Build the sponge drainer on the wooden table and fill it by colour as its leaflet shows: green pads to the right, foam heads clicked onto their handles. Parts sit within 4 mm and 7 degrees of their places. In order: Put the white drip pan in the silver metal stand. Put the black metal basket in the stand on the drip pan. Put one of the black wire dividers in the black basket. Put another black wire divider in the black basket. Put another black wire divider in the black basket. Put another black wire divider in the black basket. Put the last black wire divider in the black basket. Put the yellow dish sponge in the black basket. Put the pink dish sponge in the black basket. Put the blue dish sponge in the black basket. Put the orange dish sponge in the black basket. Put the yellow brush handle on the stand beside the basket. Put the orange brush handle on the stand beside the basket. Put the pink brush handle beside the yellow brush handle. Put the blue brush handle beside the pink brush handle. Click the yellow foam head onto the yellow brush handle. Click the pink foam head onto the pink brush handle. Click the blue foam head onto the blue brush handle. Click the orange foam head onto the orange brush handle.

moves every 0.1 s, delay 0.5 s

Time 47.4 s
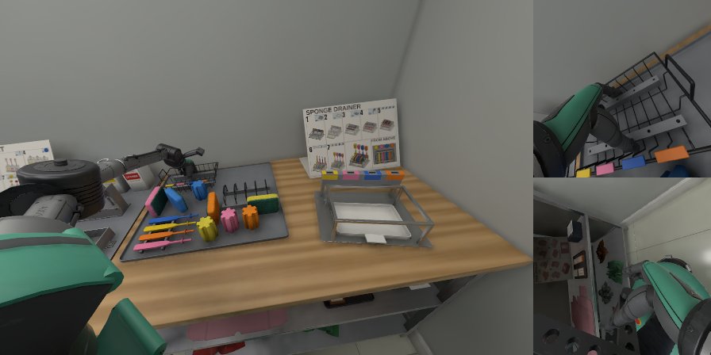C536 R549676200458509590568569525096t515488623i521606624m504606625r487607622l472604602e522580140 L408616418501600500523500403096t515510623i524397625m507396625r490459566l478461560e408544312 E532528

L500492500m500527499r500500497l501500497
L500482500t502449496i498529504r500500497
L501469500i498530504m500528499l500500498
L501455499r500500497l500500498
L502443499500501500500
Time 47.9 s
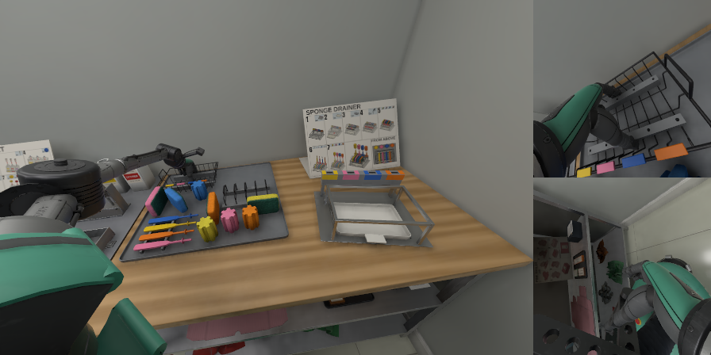C536 R549676200458509590568569525096t515488623i521606624m504606625r487607622l472604602e522580140 L408616418501600500523500403094t515506624i524397625m506396625r490459563l479461558e408544312 E532528

L510441496r500499497l500499498
L528449489500502500500
L545463481
L555478476499503500500r500499498l500499499
L561489474499503500500
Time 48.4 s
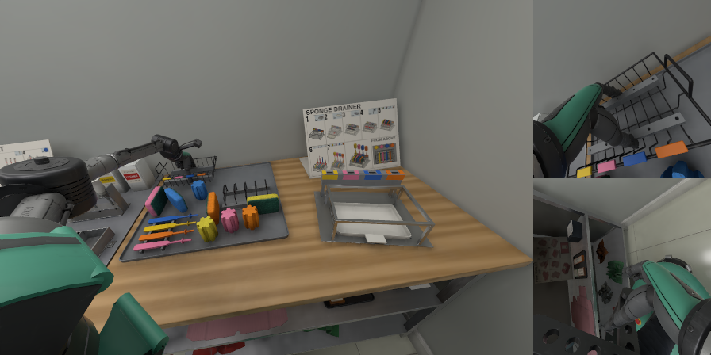C536 R550676200458509590568569525096t515488623i521606624m504606625r487607622l472604602e522580140 L408602417500600500523500403094t515505624i524396625m506396625r490460559l479461554e404540309 E532528

L563495474499503500500e499496501
L564497474499503500500e504495504
L563497474
L563498473499503500500
L563497474
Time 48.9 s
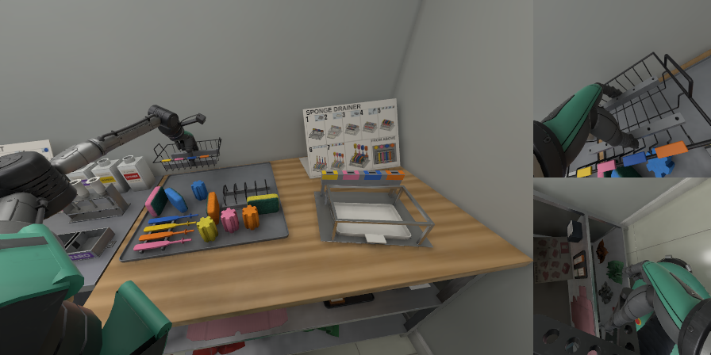C536 R550676200458509590568569525096t515488623i521606624m504606625r487607622l472604602e522580140 L426582410500600501520501402094t515505624i524396625m506396625r490458557l478459552e400538305 E532528

L563497474499503500500
L562497474499503499500e521493517
L562497473500503500500e525491518
L562497473500502500500t501450496r499499500l500499499e529491519
L562497473500502500500e532494519
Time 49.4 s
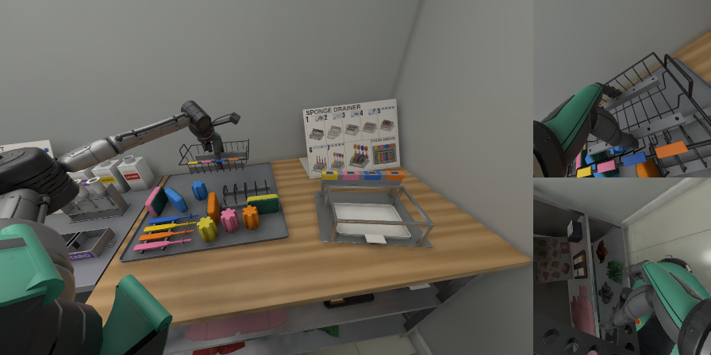C536 R550677200458509590568569525096t515488623i521606624m504606625r487607622l472604602e522580140 L457581397500600501516501401094t515505624i524396625m506396625r490458556l478459552e404536309 E532528

L561497474499503500500e537493519
L561497474499503500500e541492518
L561497474500503500500e543493516
L561496474500503499500e547495514
L562496474e549495511
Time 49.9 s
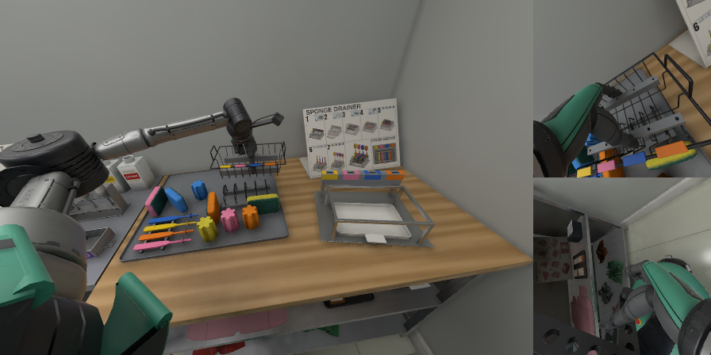C536 R549676200458509590568569525096t515488623i521606624m504606625r487607622l472604602e522580140 L488580383500600501512501401094t515505624i524396625m506396625r490458556l478458551e417533318 E532528

L562496474500502499500e553494508
L561497474500503500500e554494504
L561497474500503500500
L561496474500502500500
L561498473500502500500
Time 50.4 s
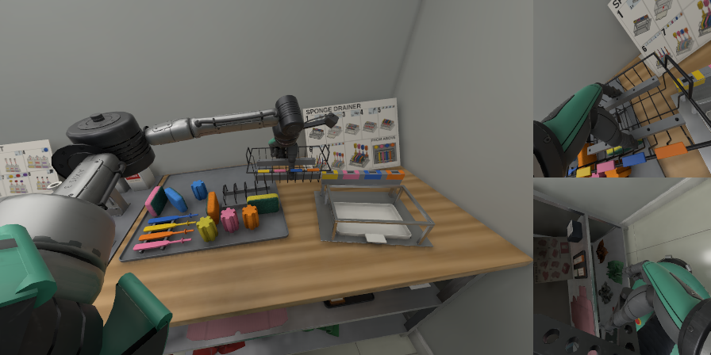C536 R549676200458509590568569525096t515488623i521606624m504606625r487607622l472604602e522579140 L519579370500600500507500400094t514505624i524397625m506396626r489457556l478458551e439529325 E532528

L561498474500503499500e557500487
L556507476e552503484
L546520480501502500500e543510484
L531530486501502500500e531515488
L515530493e515514494
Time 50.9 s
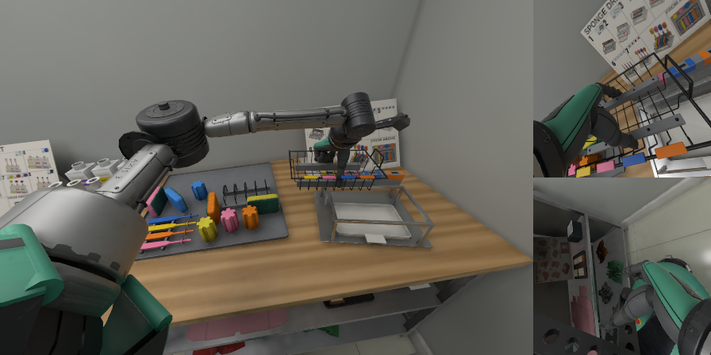C536 R549676200458509590568569525096t515488623i521606624m504606625r487607622l472604602e522580140 L550578357500600500504500400094t514505624i524397625m506396626r489457556l478458551e468528325 E532528

L504521499e505508498
L500511500
hold
hold
L499499500
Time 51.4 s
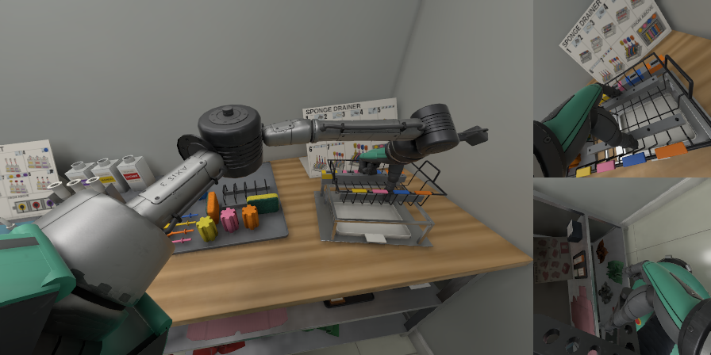C536 R549676200458509590568569525096t515488623i521606624m504606625r487607622l472604602e521579140 L573586346499600500500500400094t514506624i524397625m506396626r489457556l478458551e487533318 E532528

hold
L499503500500500499500
L500507499501501498500
L500515499501501498500
L500520499t503450496i498531503m500528499
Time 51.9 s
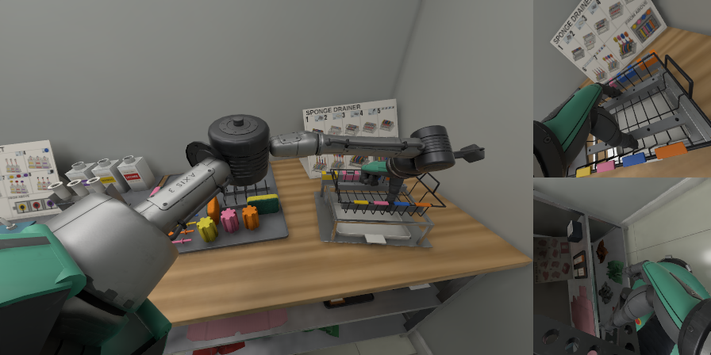C536 R549677200458509590568569525096t515488623i521606624m504606625r487607622l472604602e522580140 L574591346500600500499500400094t514506624i524397625m506396626r489457556l478458551e487534318 E532528

L499524500
L500523500
L500519500i498528503
L500515499
L500508500500500499500
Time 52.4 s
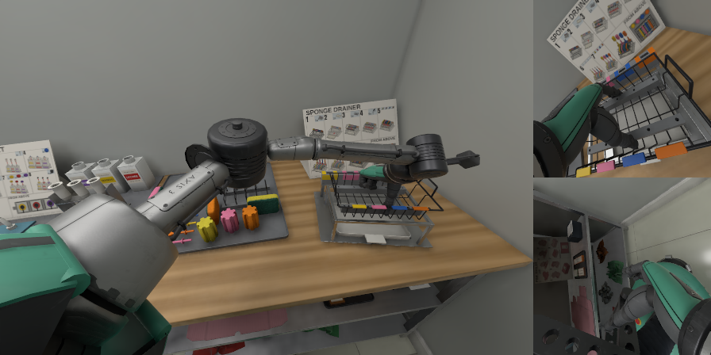C536 R550677200458509590568569525096t515488623i521606624m504606625r487607622l472604602e522580140 L574596346502600501499501400094t514506624i524397625m506396626r489457556l478458551e486537319 E532528

Lt503451498i498525503m500524499
Lt503453498m500523499
hold
Lt503450497i498526503m500525499
Lt503449497i498527503
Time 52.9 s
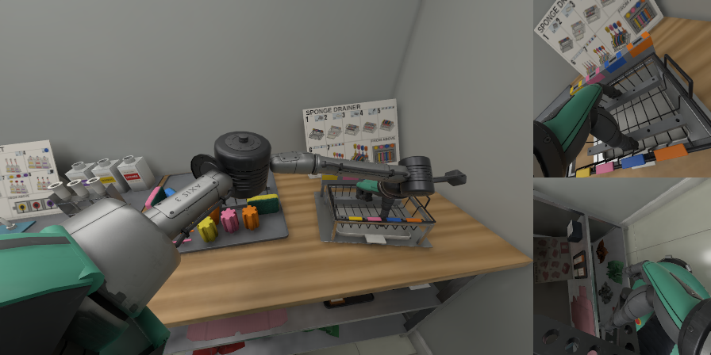C536 R549677200458509590568569525096t515488623i521606624m504606625r487607622l472604602e522580140 L574605346503600501499501400093t514507624i524399626m507398626r489457556l478458551e487542318 E532528

hold
L499499499
hold
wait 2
L500499501
L500498502501500500500
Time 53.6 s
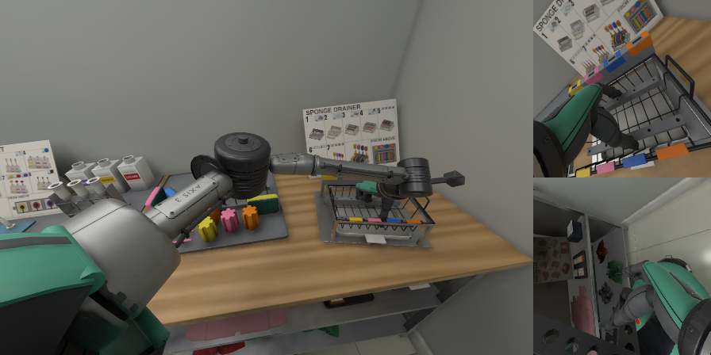C536 R549677200458509590568569525096t515488623i521606624m504606625r487607622l472604602e522580140 L574605346503600501499501400094t515507624i524399625m507398626r489457556l478458551e487542319 E532528

hold
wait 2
Lt495498501i500496499m500493500
Lt493509496m500490499
Lt494507496i499496498m500488498
Lt495512493i499498499m500495499
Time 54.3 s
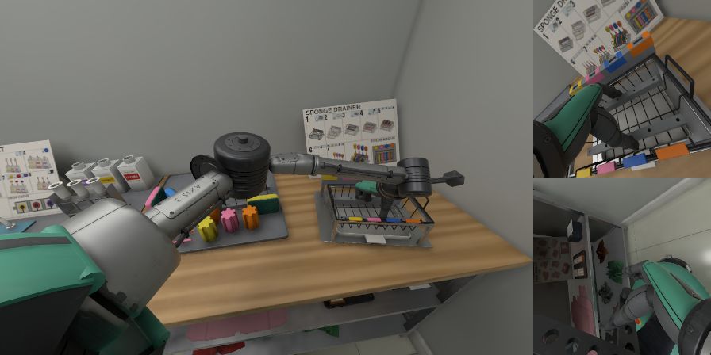C536 R549677200458509590568569525096t515488623i521606624m504606625r487607622l472604602e522580140 L573605347503600502499502400094t515507624i524399625m507398626r489457556l478458551e487542319 E532528

Lt499511493i499500500m499498499
L499500501t502510496i500502501m499503500
Lt503504499m500506499
Lt501497503m500508500
Lt499495503m501505500
Lm500500501
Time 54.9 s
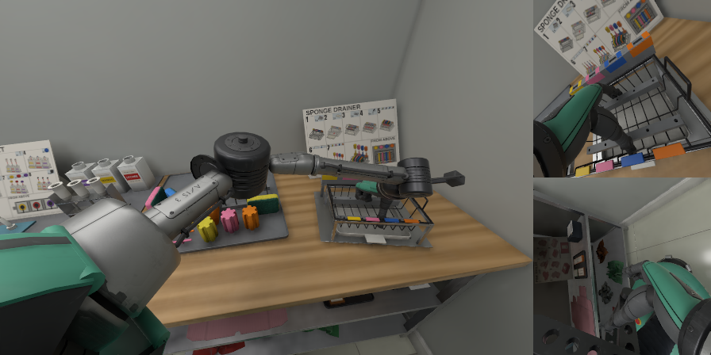C536 R549677200458509590568569525096t515488623i521606624m504606625r487607622l472604602e522580140 L574605346503600502499502400096t508518619i523393624m506390626r489457556l478458551e487542319 E532528

Lm501496501
Lt500498501m500495501
Lm500498500
L500495500
L500485500t499500500
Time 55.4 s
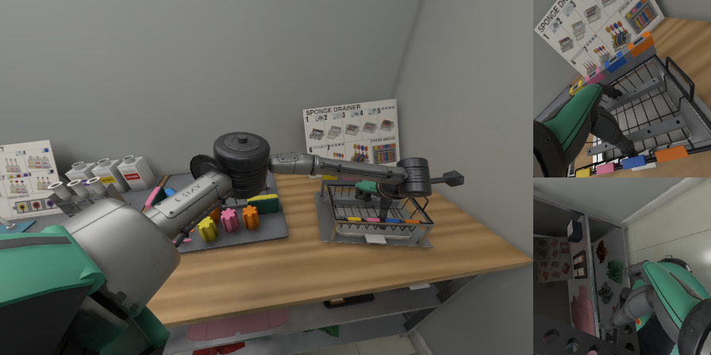C536 R550677200458509590568569525096t515488623i521606624m504606625r487607622l472604602e522580140 L573605347503600502499502400096t509520619i523396625m506396626r489457556l478458551e486542319 E532528

L500473500t499500500m500501500e498485502
L500462500e498479501
L500460499t500503498e497481501
L500466499t501504498e498484500
L499481499m499500499
Li499500500m498500499
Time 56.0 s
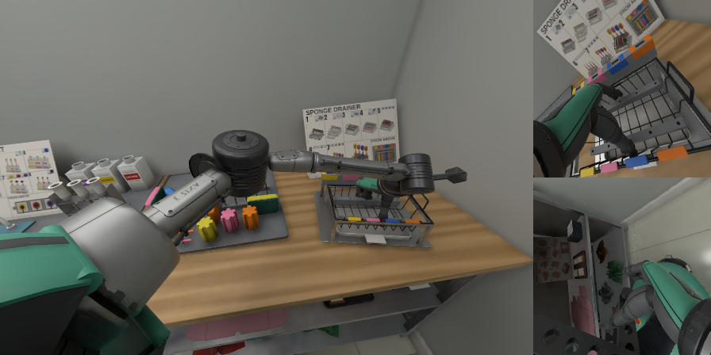C536 R549676200458509590568569525096t515488623i521606624m504606625r487607622l472604602e522580140 L573600347503600502499502400096t510516621i523396625m507394626r489457556l478458551e486539319 E532528

L500498500
Li499500500
Li499500500
L499497500t503493504i502504501m502503500r501503510l501503509
L496488502500503500500t505483506i502510501m502508500
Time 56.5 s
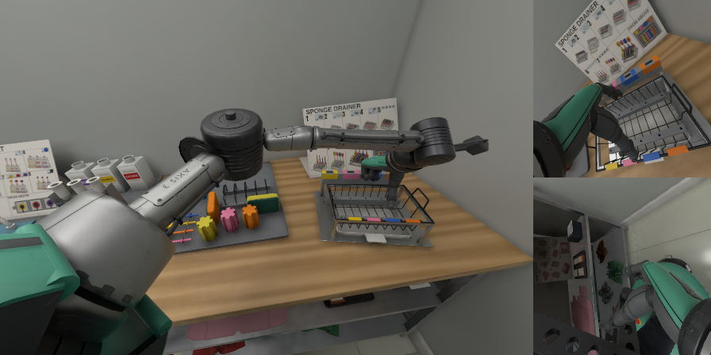C536 R549676200458509590568569525096t515488623i521606624m504606625r487607622l472604602e522579140 L573586346503600502499502400096t510520619i523396625m506394625r489457556l478458551e485532319 E532528

L489480506500507501500t504481504i502512500m501512500
L471480515502515502500t502489501i500510499m500512500
L453487523503523504500t500491500i500510500m500512500e438492519
L441492529503528504500t500489500i500513500m500512500e423496517
L437494529503530504500t500487500i500513500m500512500e420498509
L436495530504530504500t500489500i500512500m500512500e421502501
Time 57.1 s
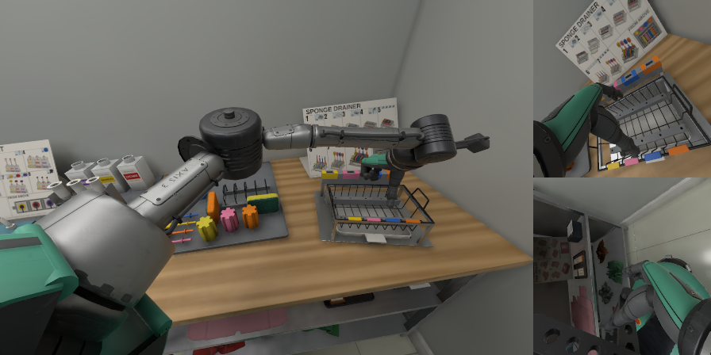C536 R549676200458509590568569525096t515488623i521606624m504606625r487607622l472604602e521579140 L572583347503600502496502400091t514508624i524404626m506400625r490460565l479461559e482530320 E532528

L437495529504530504500t500489500i500512500m500512500e424505493
L437496529504530503500t500490500i500512500m500512500e430509487
L437494529504530502500t500490500i500505500m500512500e437509482
L437496530505530502500t500490500i500505500m500505500e445509479
L437498529506530502500t500490500i500504500m500505500
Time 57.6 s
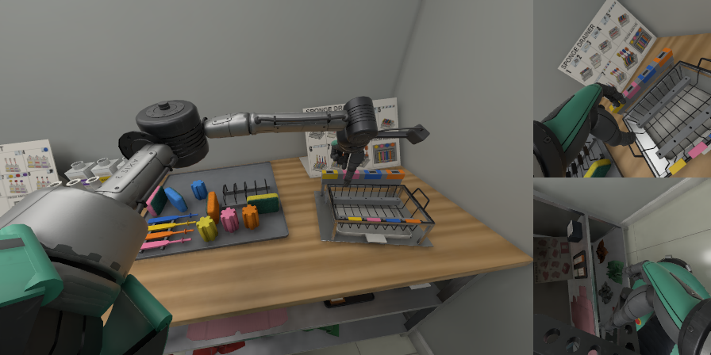C536 R550676200458509590568569525096t515488623i521606624m504606625r487607622l472604602e522580140 L547578359498600507455506411053t515489624i524422625m506419625r490460566l479461560e447528326 E532528

L438507529506530502500t501491497i499508498m500506498r500499499l500500499
L442518526505529502500t500499500i500502500m500502500r500499500l501500500
L455534521504525501500t500496499i500502499m500502499
L471545514504519500500t501485495i499506498m500506497r500500498l500500498
L486544507503512501500t500501500i500499500m500499500r499500500l499500500
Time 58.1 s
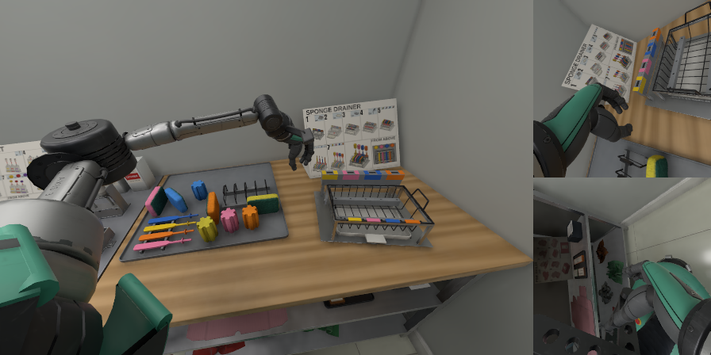C536 R550676200458509590568569525096t515488623i521606624m504606625r487607622l472604602e522580140 L516576375500599516416509446024t515474625i524435626m506435625r490460566l479461560e416533317 E532528

L495532502502506501500t501495499i500502500m500503500r500500499l500500499
L500516500t499508503i501495502m500496502r500500502l500500501
L500506499m500497501
hold
hold
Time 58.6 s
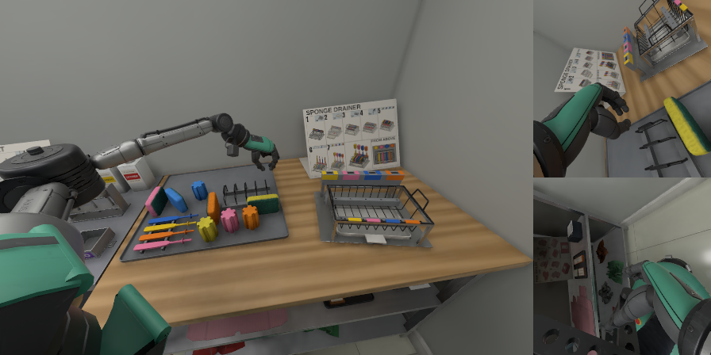C536 R550676200458509590568569525096t515488623i521606624m504606625r487607622l472604602e522580140 L493590385507597523402510486003t516461621i523443623m506442623r490459565l479461558e409540313 E532528

hold
hold
hold
L501499500
hold
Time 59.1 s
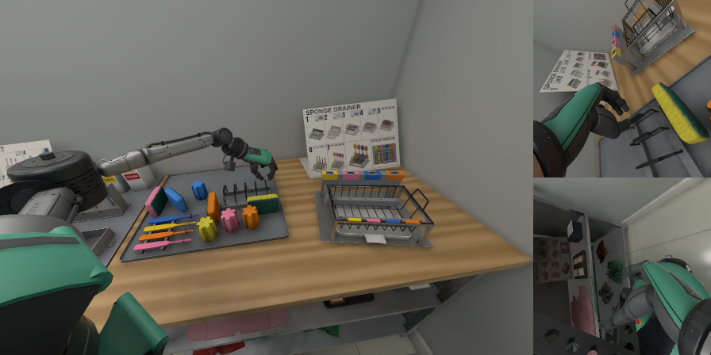C536 R550676200458509590568569525096t515488623i521606624m504606625r487607622l472604602e522580140 L493596385506597524401509489015t515468624i524438625m506438625r490460566l478461559e409541313 E532528

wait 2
L501501500
L501504499
L501511499
L500516499
L500517500
L500514500
hold
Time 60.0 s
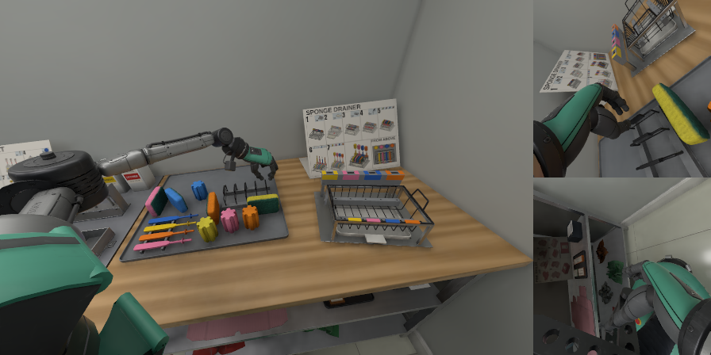C536 R550676200458509590568569525096t515488623i521606624m504606625r487607622l472604602e522580140 L493597385506597524401509489015t515468624i524438625m506438625r490460566l478461559e409541313 E532528

L500503499
hold
hold
Lt500496500i500505500m500504500
hold
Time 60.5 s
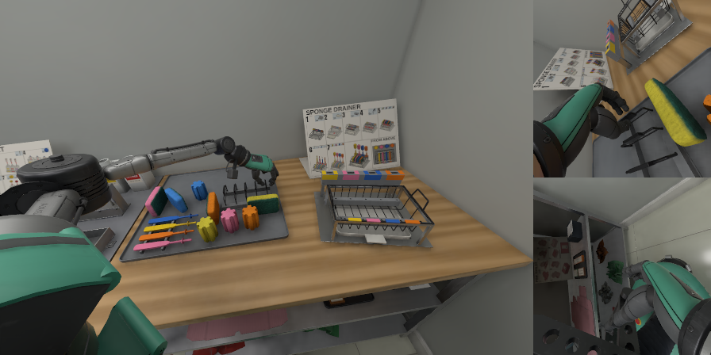C536 R550676200458509590568569525096t515488623i521606624m504606625r487607622l472604602e522580140 L493604385506597524401509489015t515468624i524438625m506438625r490460566l478461559e410543313 E532528

Lt500496500i500506500m500504500
L500499500t500496500i500506500m500505500
Li500506500
Lt500496500i500505499m500505500
Lt500501500i499501499m500505500
Lt501491497i498506498m500503498r500500499
Lt503474489i496514495m499510494r500500497l501500498
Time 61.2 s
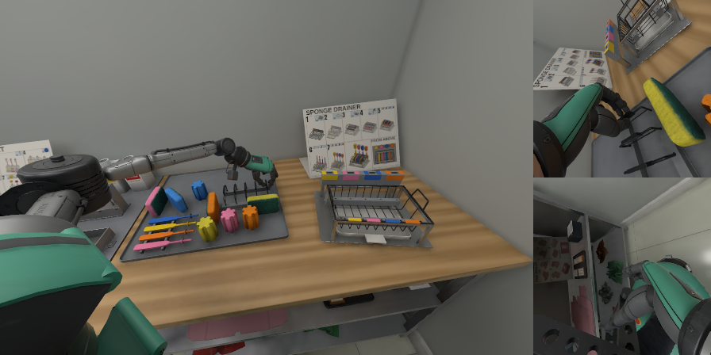C536 R550676200458509590568569525096t515488623i521606624m504606625r487607622l472604602e522580140 L493604385506597524401509489006t515464624i524444626m506442625r490460566l478461559e410543313 E532528

Lt506460477i495521490m498516489
L500497500t507458474i494523488m498519488r500500497l501500497
L500491500t507458475i494524488r500500497
L500482500r500500497l500500498
L500475500r500500497l500500498e498492499
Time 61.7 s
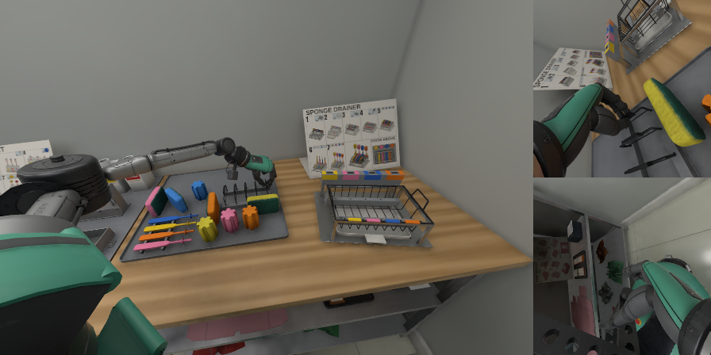C536 R550676200458509590568569525096t515488623i521606624m504606625r487607622l472604602e522580140 L493604385506597524401509489001t515463624i524448626m507447625r490460566l478461559e410543313 E532528

L500465500i493524487r500500497l500499498e498489499
L500453500500501500500e498488499
L505445497500502500500r500499497l500499498e500488500
L514441491500503500500e504487503
L527445483500503500500
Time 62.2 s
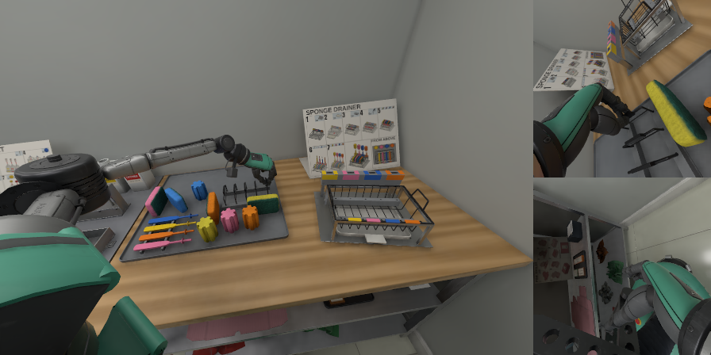C536 R550676200458509590568569525096t515488623i521606624m504606625r487607622l472604602e522580140 L493599385507597524401510489000t515461624i524448626m506447625r490460561l479461555e409541313 E532528

L539453476499504500500t507459475i493523488r499499499l500499499
L547461471499505500500
L551467468500505500500
L552471467500505500500r500499499l500499499
L552472467500506500500e529484512
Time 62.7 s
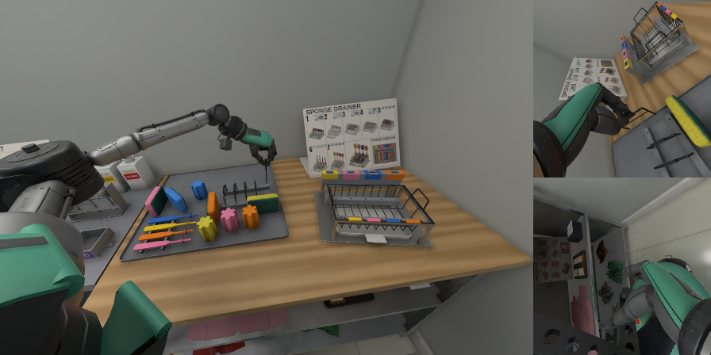C536 R549676200458509590568569525096t515488623i521606624m504606625r487607622l472604602e522579140 L497573383507597524401510492000t515461624i524449626m506447625r491459557l479459552e410534313 E532528

L553473466500506500500e532482511
L554475466500506500500e536481510
L552491467500505500500e535488509
L548512470500505499500e531498508
L535537477500505499500e521510507
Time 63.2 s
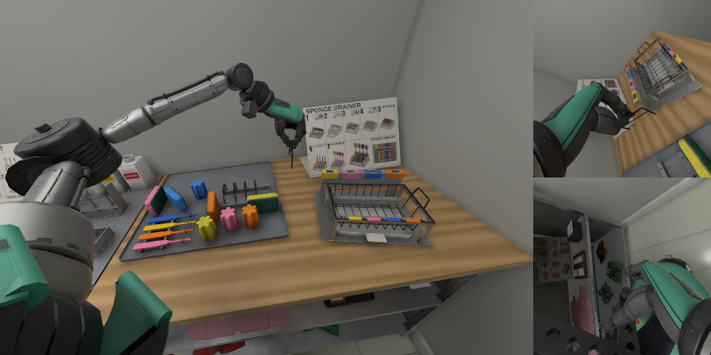C536 R549676200458509590568569525096t515488623i521606624m504606625r487607622l472604602e522579140 L520555367509597523400509500000t514461624i524448626m506447625r490458556l478458551e422528320 E532528

L519555488e508517505
L506563496500502500500e499520503
L500564499e496521502
L499553500500501499500
L499540500
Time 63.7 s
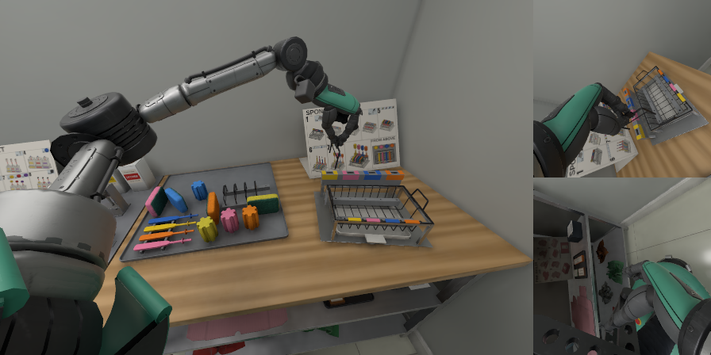C536 R549676200458509590568569525096t515488623i521606624m504606625r487607622l472604602e522579140 L546552351511597522401509509000t514461624i524448626m506447625r490458556l478458551e438525325 E532528

L500525499
L500510499
hold
hold
hold
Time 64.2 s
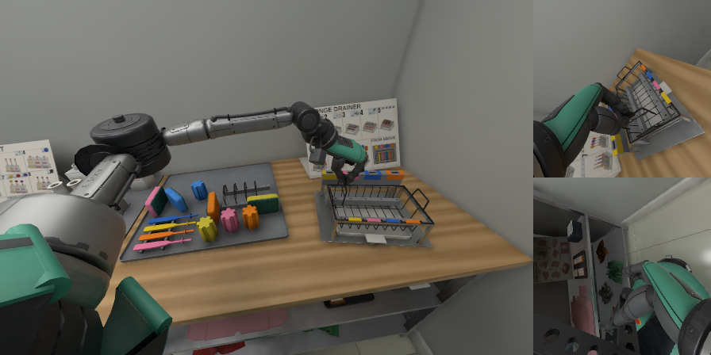C536 R549676200458509590568569525096t515488623i521606624m504606625r487607622l472604602e522580140 L549581349512597521401509512000t514461624i524448626m506447625r490458556l478458551e438534326 E532528

L499502500499498497500
L499504499498495494500
L498505498498496495500
L499503499
L500503500
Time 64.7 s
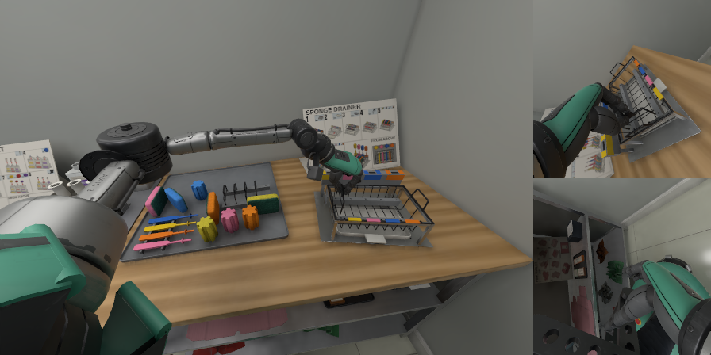C536 R549676200458509590568569525096t515488623i521606624m504606625r487607622l472604602e522580140 L549586349512597522401510512000t514461624i524448626m506447625r490458556l478458551e438535326 E532528

L501503500
L500504500
L500505500
hold
hold
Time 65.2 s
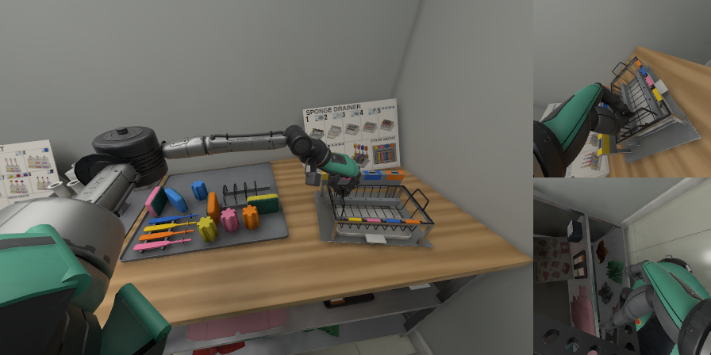C536 R550676200458509590568569525096t515488623i521606624m504606625r487607622l472604602e522580140 L549588349517597520401515508000t514461624i524448626m506447625r490458556l478458551e435537325 E532528

hold
L501503499500500503500
L503507499501500505500
L503509500501500505500
L501508500
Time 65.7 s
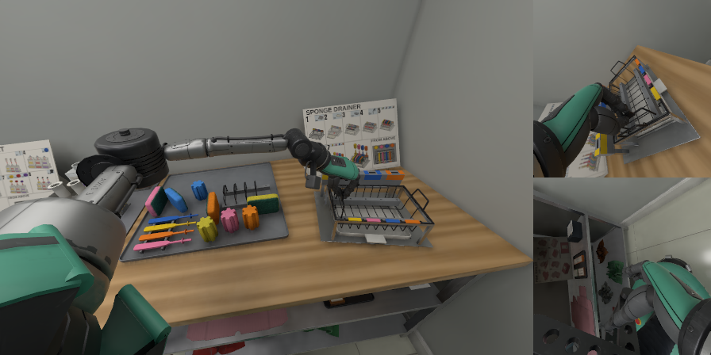C536 R549676200458509590568569525096t515488623i521606624m504606625r487607622l472604602e522580140 L549589349517597520401515508000t514461624i524448626m506447625r490458556l478458551e435538325 E532528

L500505500
hold
hold
hold
Lt500499500i501492501m501491499l501500500
Lt501500500
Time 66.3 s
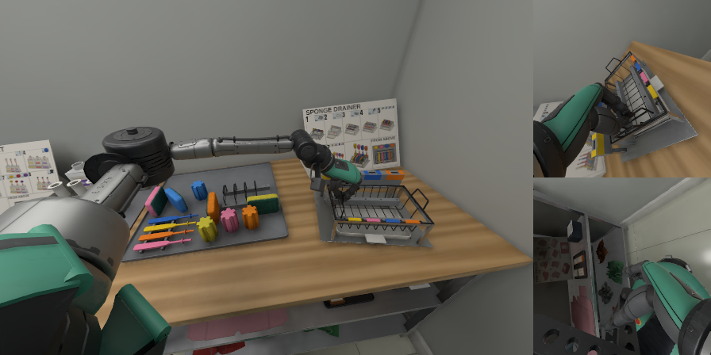C536 R549676200458509590568569525096t515488623i521606624m504606625r487607622l472604602e522580140 L550593348511597521401509508000t514461624i524448626m506447625r490458556l478458551e438538326 E532528

Lt500501500i501491501m502491499
Li501492501m501492500
Lt499500500i500499500m500499501
Li500503500m499502501
Li500505500m499504501
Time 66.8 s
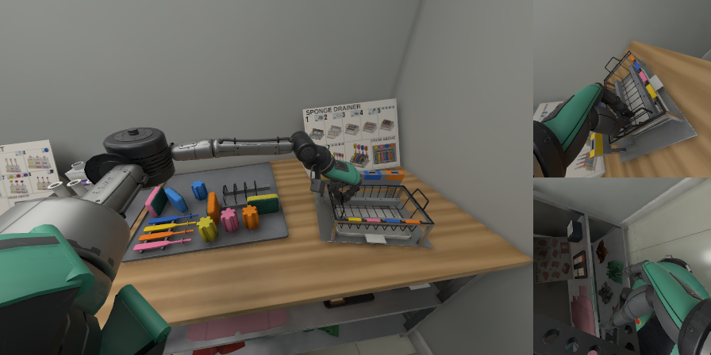C536 R549676200458509590568569525096t515488623i521606624m504606625r487607622l472604602e522580140 L550593349511597521401510508002t515460624i524445626m506442624r490458556l478458551e438538326 E532528

Li500503500
hold
Lm500501500
hold
hold
